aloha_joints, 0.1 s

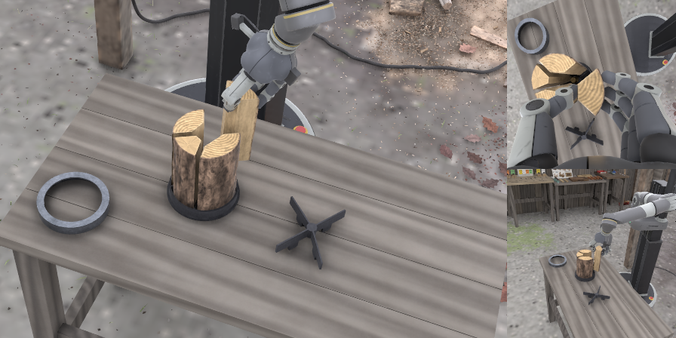R joints -96 73 -78 96 25 88 168, 463 343 236, 9 -36 -93, -99 4 -11, 41, tips 0 -33 175, 30 25 178, 0 32 178, -30 27 178. Torso joints 862. Camera 1458 968 1369, -57 -33 -75, -58 81 8
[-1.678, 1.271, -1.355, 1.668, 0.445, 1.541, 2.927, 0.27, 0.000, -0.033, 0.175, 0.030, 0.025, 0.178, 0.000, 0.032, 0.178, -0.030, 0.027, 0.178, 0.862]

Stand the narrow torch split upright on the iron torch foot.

[-1.635, 1.351, -1.408, 1.638, 0.499, 1.598, 2.847, 0.17, 0.000, -0.005, 0.165, 0.030, 0.009, 0.173, 0.000, 0.016, 0.174, -0.030, 0.012, 0.173, 0.862]
